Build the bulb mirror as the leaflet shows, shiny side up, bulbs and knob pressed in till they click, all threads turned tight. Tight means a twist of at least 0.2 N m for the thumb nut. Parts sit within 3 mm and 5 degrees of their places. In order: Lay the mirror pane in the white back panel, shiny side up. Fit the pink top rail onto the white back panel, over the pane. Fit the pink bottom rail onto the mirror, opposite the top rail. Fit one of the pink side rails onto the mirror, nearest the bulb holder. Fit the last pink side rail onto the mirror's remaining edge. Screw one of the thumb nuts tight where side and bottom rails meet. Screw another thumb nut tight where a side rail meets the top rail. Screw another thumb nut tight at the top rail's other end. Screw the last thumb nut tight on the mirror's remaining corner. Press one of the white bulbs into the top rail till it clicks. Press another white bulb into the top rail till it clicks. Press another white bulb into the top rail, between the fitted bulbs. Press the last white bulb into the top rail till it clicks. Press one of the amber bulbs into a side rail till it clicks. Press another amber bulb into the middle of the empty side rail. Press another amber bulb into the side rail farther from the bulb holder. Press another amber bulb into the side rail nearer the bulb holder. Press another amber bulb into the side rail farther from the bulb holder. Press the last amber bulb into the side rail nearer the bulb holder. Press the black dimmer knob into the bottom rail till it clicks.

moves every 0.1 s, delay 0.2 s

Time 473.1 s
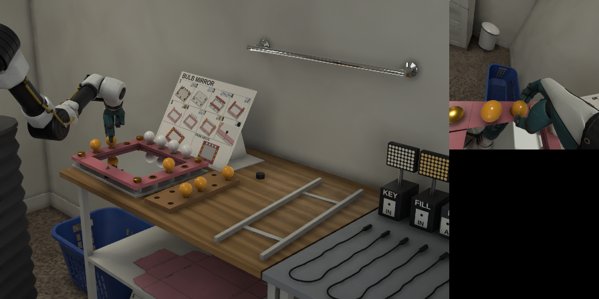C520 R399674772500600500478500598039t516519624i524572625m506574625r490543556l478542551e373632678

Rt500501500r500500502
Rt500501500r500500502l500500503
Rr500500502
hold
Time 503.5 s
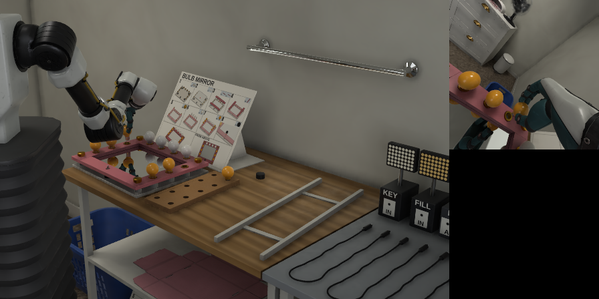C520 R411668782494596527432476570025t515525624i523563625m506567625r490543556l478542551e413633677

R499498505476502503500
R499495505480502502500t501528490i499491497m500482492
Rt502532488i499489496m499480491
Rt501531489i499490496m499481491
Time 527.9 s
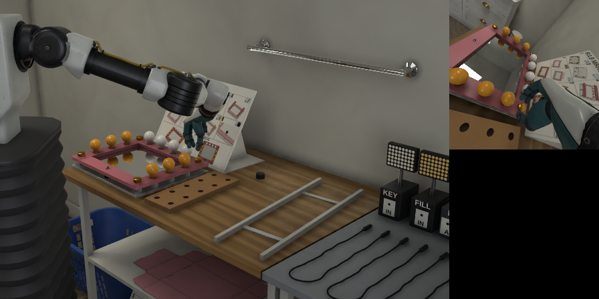C520 R484665723500600500451500587034t515524624i524573626m506573625r490540565l479539559e473595631

R564499478500533499500
R560498477500532499500
R551497484500532499500
R541497495500531500500
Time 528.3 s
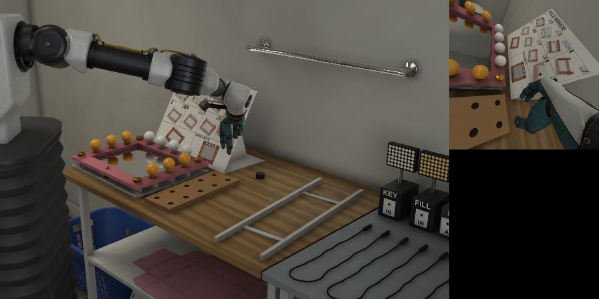C520 R510666716500600500495500600040t514520624i524575626m506574626r490540566l479539560e476583629

R532499506499531500500
R524499513499531499500
R518500517500531499500
R514501517500532498500
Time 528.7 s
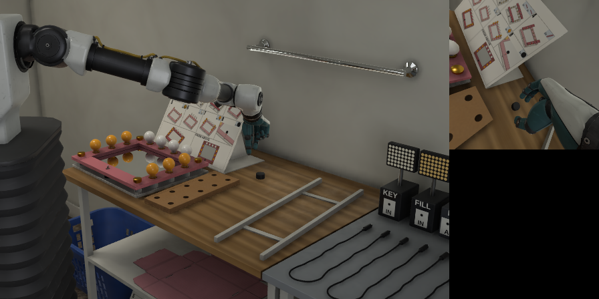C520 R524665716499600500532501595040t514519624i524575626m506574626r490540566l479539560e475590629

R511506515500530499500
R506517511500522499500
R502525507499513499500
R498523503
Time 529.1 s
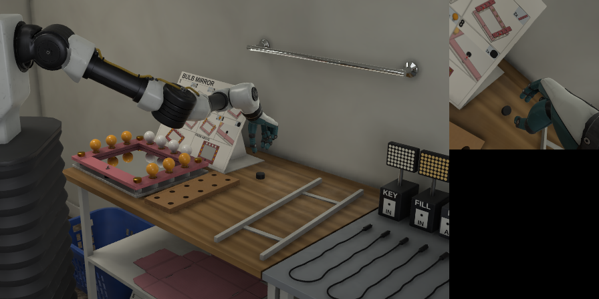C520 R531667722499600500568500574040t514519624i524575626m506574626r490540566l479539560e467607638

R497513502
R497504500500500499500
R497500500
hold
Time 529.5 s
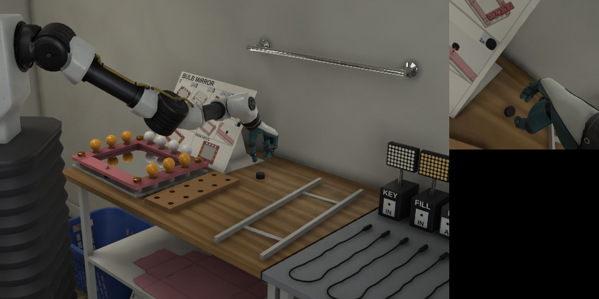C520 R531676724500600499573501568040t514519624i524575626m506574626r490540566l479539560e461615646

hold
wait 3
R498497499
hold
hold
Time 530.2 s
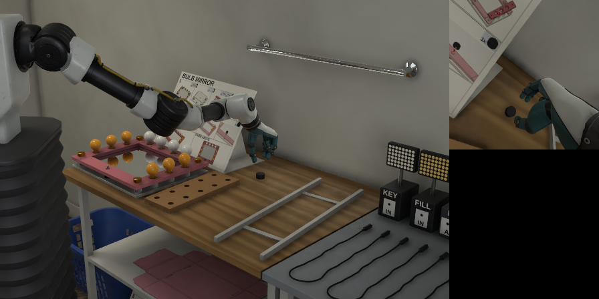C520 R531676724500600500573500568040t514519624i524575626m506574626r490540566l479539560e461615646

hold
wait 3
R498512500
R498525500501499500500
R497531501
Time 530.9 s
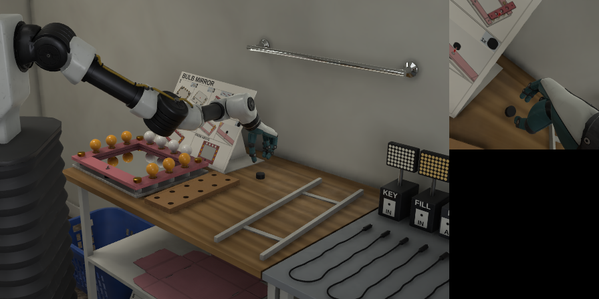C520 R531676724500600500573500568040t514519624i524575626m506574626r490540566l479539560e461615646

R499525501
R498518500
R498512499
hold
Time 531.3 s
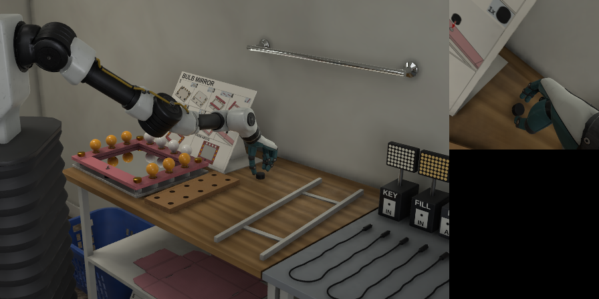C520 R531689724500600500573500569040t514519624i524575626m506574626r490540566l479539560e455619655

hold
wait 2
R498498499
Rt501505500i500494500m500494500
hold
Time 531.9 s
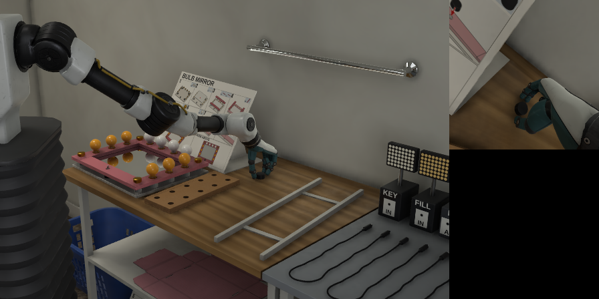C520 R531690724500600500573500569040t514519624i524575626m506574626r490540566l479539560e455619656

Rt500505500i500494500m500494500
Rt500504500i500494500m500494500
Rt500504500i500494500m500494500
Rt500504500i500494500m500494500
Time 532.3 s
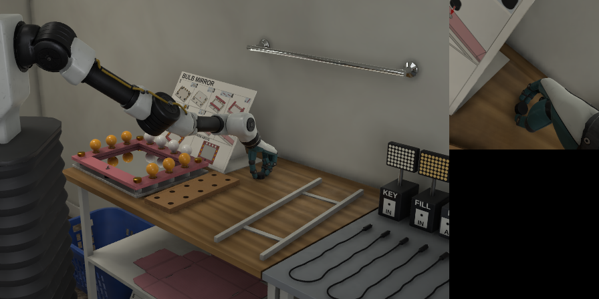C520 R531691724500600500573500569030t515524624i524569626m506569626r490540566l479539560e454619657

Rt500499500i500494500m500500499
Rt500504499i500497499m500497498
Rt501512497i499496498m500494497r500500498l500500498
Rt502518495i499495497m500492497r500500497
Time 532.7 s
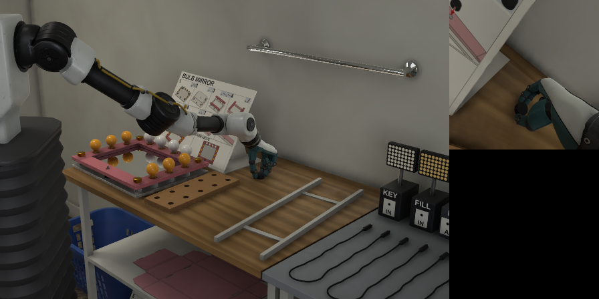C520 R531690724500600500573500569025t515524625i524563626m506565626r490540566l479539560e454619657

Rt501514496i499495498m500494498l501500497
Rt501513497r500500497
Rm499493498r500500497l501501498
Rl501500498
